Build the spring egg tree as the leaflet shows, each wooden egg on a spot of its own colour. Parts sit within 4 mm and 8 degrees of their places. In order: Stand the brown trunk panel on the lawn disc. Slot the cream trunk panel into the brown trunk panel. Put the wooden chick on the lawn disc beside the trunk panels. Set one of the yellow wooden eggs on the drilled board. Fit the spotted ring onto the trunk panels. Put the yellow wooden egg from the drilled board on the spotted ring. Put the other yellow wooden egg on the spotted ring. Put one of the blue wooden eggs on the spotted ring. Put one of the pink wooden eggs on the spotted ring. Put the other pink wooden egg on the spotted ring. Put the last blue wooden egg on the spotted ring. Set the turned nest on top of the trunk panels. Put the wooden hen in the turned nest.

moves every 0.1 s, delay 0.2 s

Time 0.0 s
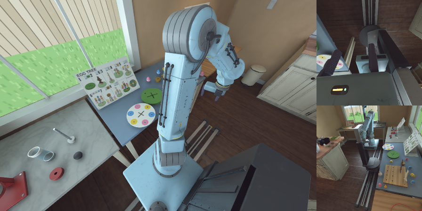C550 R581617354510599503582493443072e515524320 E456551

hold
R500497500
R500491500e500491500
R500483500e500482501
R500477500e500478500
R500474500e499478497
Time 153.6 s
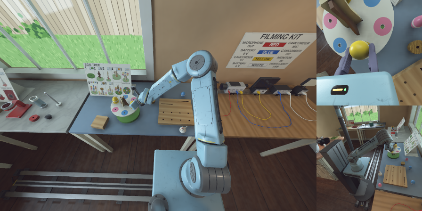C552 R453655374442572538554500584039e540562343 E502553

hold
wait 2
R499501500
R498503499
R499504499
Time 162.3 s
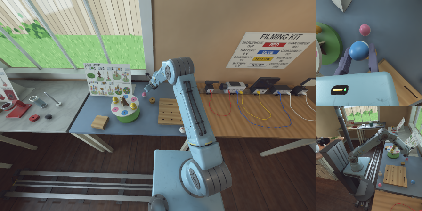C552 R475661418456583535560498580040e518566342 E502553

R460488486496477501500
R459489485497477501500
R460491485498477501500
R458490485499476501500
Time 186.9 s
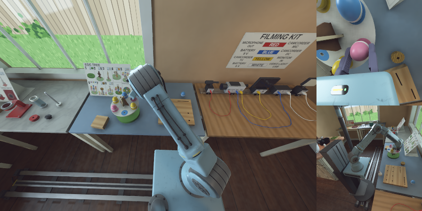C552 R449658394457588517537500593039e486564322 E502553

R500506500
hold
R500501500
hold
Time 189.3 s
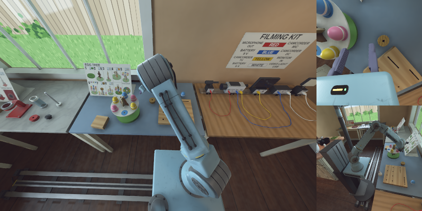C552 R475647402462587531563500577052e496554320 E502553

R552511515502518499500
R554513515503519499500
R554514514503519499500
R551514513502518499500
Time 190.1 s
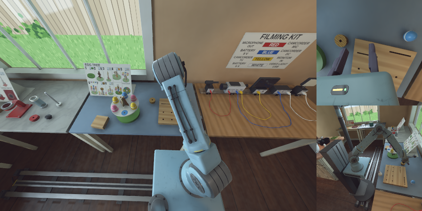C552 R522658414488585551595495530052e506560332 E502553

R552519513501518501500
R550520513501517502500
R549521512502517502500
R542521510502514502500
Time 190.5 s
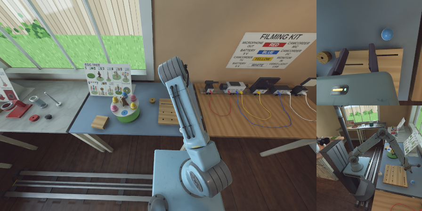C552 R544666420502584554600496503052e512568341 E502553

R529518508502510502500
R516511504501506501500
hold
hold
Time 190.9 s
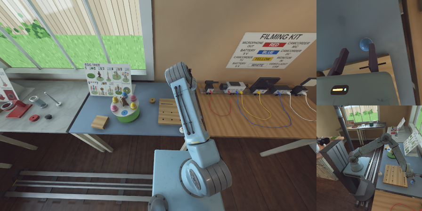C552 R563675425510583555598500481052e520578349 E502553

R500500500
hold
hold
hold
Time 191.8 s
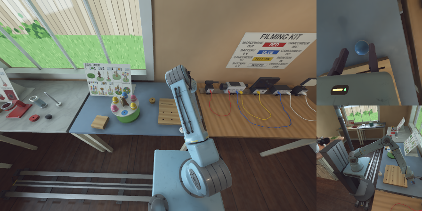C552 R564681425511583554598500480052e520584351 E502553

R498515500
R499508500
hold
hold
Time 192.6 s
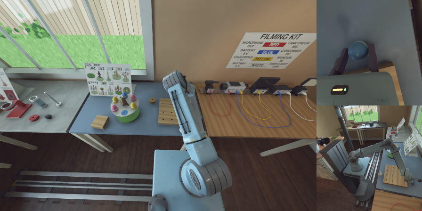C552 R563690425511583555598500480045e518591353 E502553

hold
hold
R495488498500499500490
R488476495500497499500
R476471488500493499500
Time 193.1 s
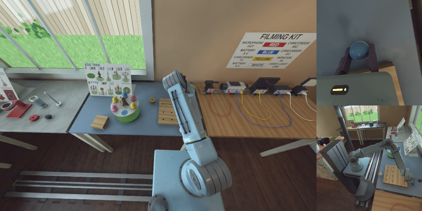C552 R563689425511583555598500480040e518591353 E502553

R464471482499490499500
R458472479499489499500
R456472479500488500500
R456473479500487500500
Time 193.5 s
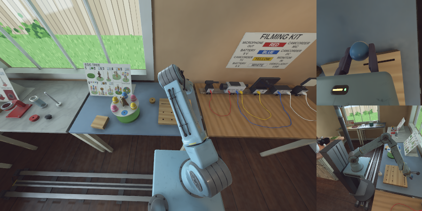C552 R551676419506583556600499492039e512579347 E502553

R456474478500487500500
R455475478500487500500
R453475477499487500500e486472470
R454476477499487501500
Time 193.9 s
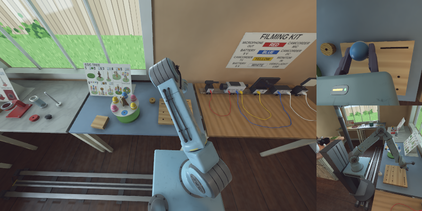C552 R531664409495582556599498511039e503565335 E502553

R454476477499487501500
R454477477499487501500
R452478476500487501500
R453479477500487501500
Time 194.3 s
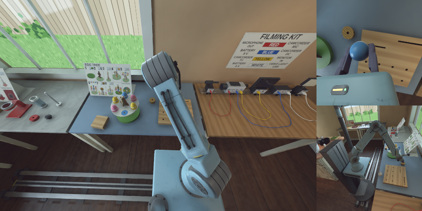C552 R511654399484583553595499531039e498553322 E502553

R452480476499487501500
R453482476499488501500
R452484476499487501500
R452486475499487501500
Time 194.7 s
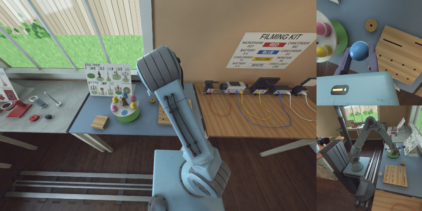C552 R490644389472583549587500549039e498544309 E502553

R450488474499487501500e492494479
R450492474500487500500
R450495475500487500500
R450501475500487500500
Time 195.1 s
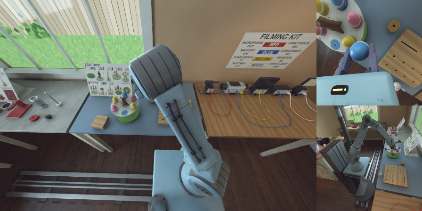C552 R468638378462583541576502565039e496539300 E502553

R451509475500488500500
R456521477500488500500
R462529480501488500500
R476532487501491500500e479520506
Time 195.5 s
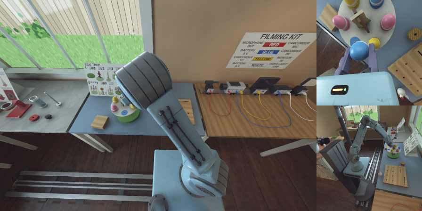C552 R446641367456583534562501579039e490541294 E502553

R487529493501494500500
R495517497
hold
R501501500
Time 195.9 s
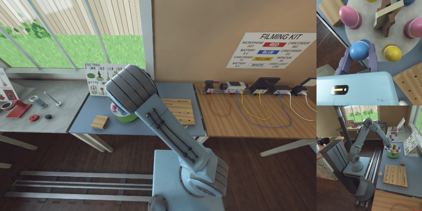C552 R437654361452583529552500585039e481549296 E502553

hold
hold
hold
hold
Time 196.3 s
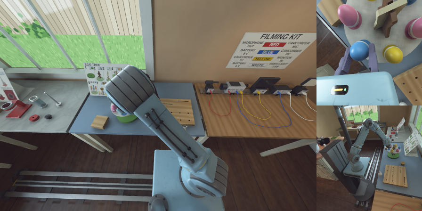C552 R437654361452583529552500585039e480550297 E502553

R500504499
R499508498
R499507499
R499504500
R500504500
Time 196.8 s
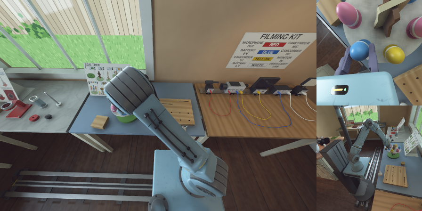C552 R437656361452583529552500585039e479551297 E502553

R500504500
R500505500
R500506500
R500506500
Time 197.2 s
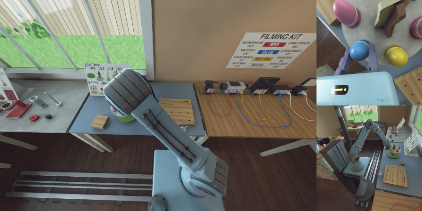C552 R437658361452583529552500585039e478552298 E502553

R500505500
R500503500
hold
R500501500
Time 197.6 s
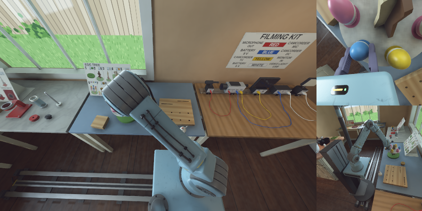C552 R436660361452583529552500585039e476554298 E502553

hold
R500501500500500500512
hold
hold
R500500500
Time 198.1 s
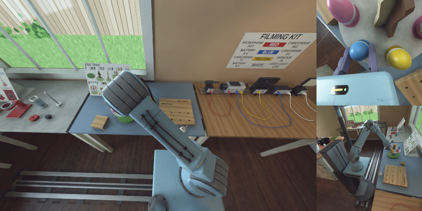C552 R437661361452583529552500585046e476554298 E502553

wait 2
R501500501
R501498502
R501488502
R501476501
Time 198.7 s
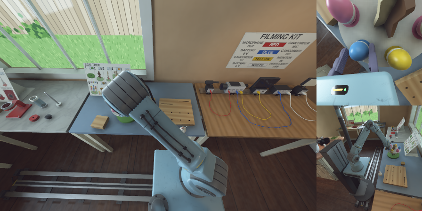C552 R437661361452583529552500585051e476554298 E502553

R504470504500502500500
R509470509499504500516
R520474520499507500500
R531478530500510500500
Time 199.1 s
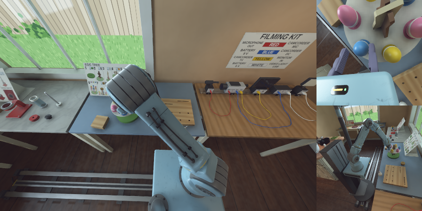C552 R438652362452583530553500585051e482548297 E502553

R536485534500511500500
R537491536500511500500
R539497537500512500500
R539504537500512499500
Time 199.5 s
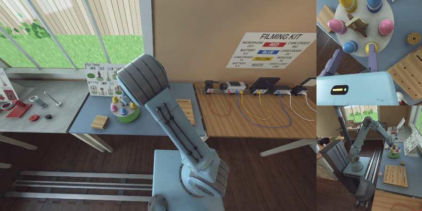C552 R450642374457583536564500577067e489544299 E502553

R537511536500511499500e500513522
R536517535500511500500e500517524
R535523533501512500500e500520527
R533528531501512500500e499524528
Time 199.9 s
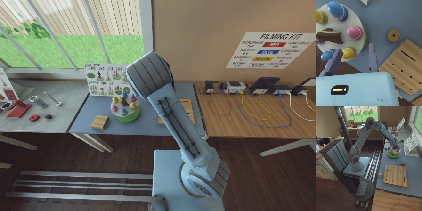C552 R467644390464583542577500564067e491547308 E502553

R529535527500511500500
R525540523500511500500
R521544519501511499500
R516546516501511500500
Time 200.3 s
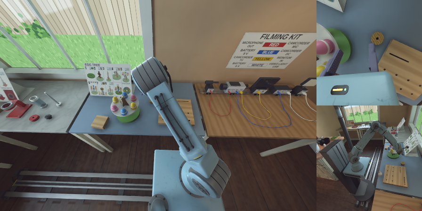C552 R481656404472583548587500550067e491558320 E502553

R511542510500509500500
R507534506500507500500
R503520502
hold
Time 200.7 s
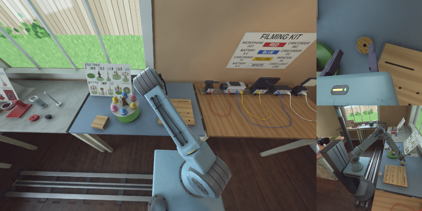C552 R489675411480583552594500535067e487574330 E502553

hold
hold
hold
hold
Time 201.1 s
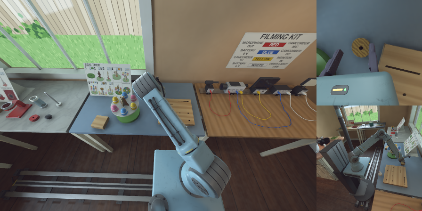C552 R490680412482583553595500532067e485578331 E502553

hold
R501511501500501500500
R502521502
R501521502
R500516500501500500500
R499514499
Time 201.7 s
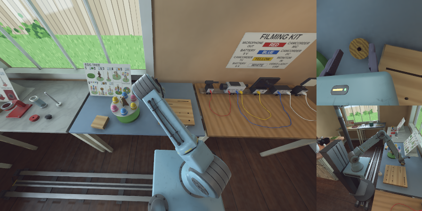C552 R491685412483583553595500531067e484582332 E502553

R497513499
R499507500
R500502500
hold
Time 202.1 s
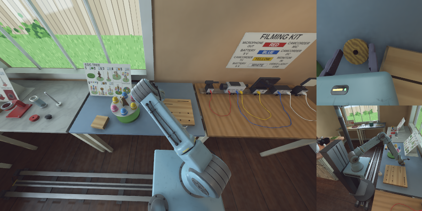C552 R490692412483583553595500531067e482589333 E502553

R500500500500500500482
hold
hold
hold
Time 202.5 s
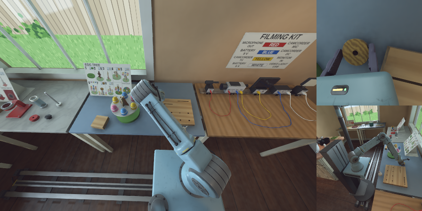C552 R490692412483583554595500531061e481589333 E502553

hold
hold
R499486500500499500490e501489496
R497471499500497500500
R491459495500494500500
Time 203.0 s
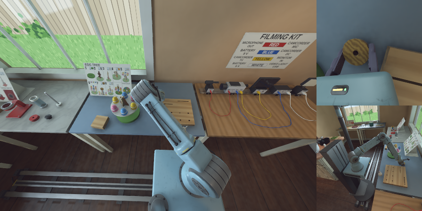C552 R490692412483583553595500531056e481589333 E502553

R486455492500490499500
R480454490499488500500
R476454488499488500500
R474456486500488500500
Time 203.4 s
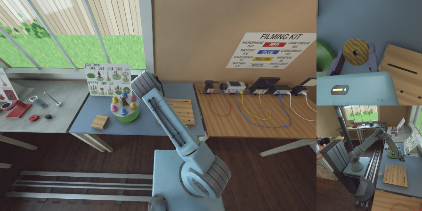C552 R485673410477583552591499542056e485575329 E502553

R470458484500488500500e504471478
R467459483499488501500e500475476
R465462482499488500500
R464466481499488500500
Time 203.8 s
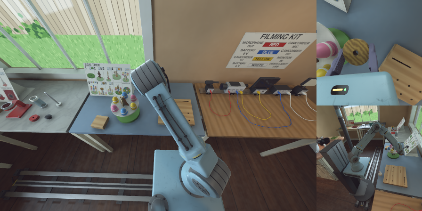C552 R473654403467583546581499558056e489559320 E502553

R462468480499488500500
R460470479500487500500
R458475478500488500500
R456482477500488501500
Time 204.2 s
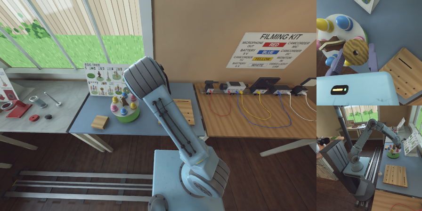C552 R456639394460583538569500573056e488551309 E502553

R458491477500488500500
R468505483500491500500
R482516490500495500500
R493513497
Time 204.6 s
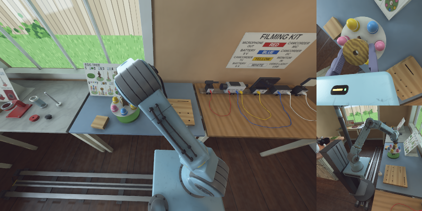C552 R438632384453583531554500584056e484549302 E502553

R498504499
hold
hold
hold
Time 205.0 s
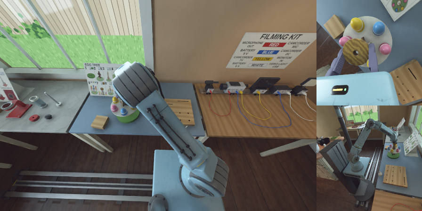C552 R435637383452583529552500585056e482551303 E502553

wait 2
R499503501
R498506501
R499506501
R500504500
R500504500
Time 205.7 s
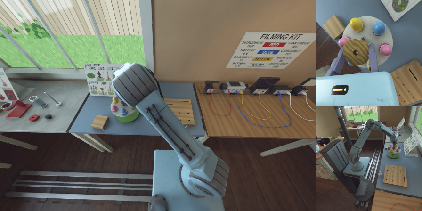C552 R434638383452583529552500585056e482552303 E502553

R500504500
R500505500
R500506500
R500509500
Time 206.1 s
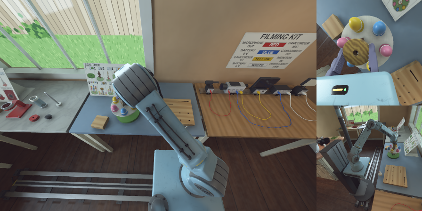C552 R434640383452583529552500585056e482553304 E502553

R500508500
hold
hold
hold
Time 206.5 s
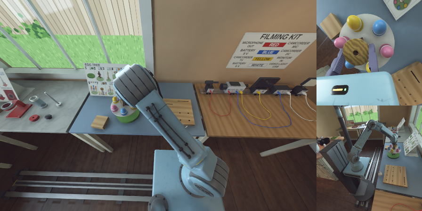C552 R434643383452583529552500585056e481554305 E502553

R500500500500500500511
hold
hold
hold
hold
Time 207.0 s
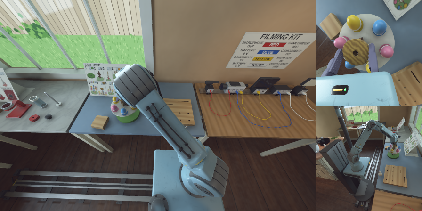C552 R434643383452583529552500585066e481554305 E502553

hold
R500500501
R501498502
R501488502
R503477500
R513480495500498500500
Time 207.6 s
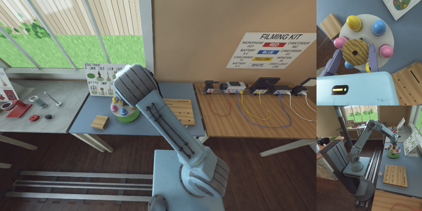C552 R435642384452583529552500585067e481554305 E502553

R526490490500496499493
R539499486500495499500e523480497
R547506481500494499500
R549511480499494499500
